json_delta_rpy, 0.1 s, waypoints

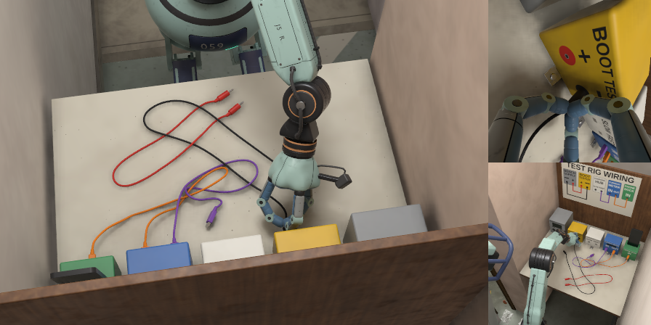R 635 49 40, 62 -23 -75, 35 -78 53, 0, tips 0 -9 133, 4 3 130, -8 7 134. Base. Camera 1126 -98 1328, -44 6 -90, 16 99 -1

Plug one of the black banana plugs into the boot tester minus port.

{"arm": {"position": {"x": 0.0, "y": 0.2, "z": 0.3}, "thumb": {"thumb_x": 0.0, "thumb_y": -4.5, "thumb_z": -2.0}, "index": {"index_x": 6.0, "index_y": 2.5, "index_z": -0.5}, "middle": {"middle_x": -1.5, "middle_y": -2.0, "middle_z": -5.0}}, "base": {"forward": 0.3, "left": 0.2, "turn_left": 0.0}}
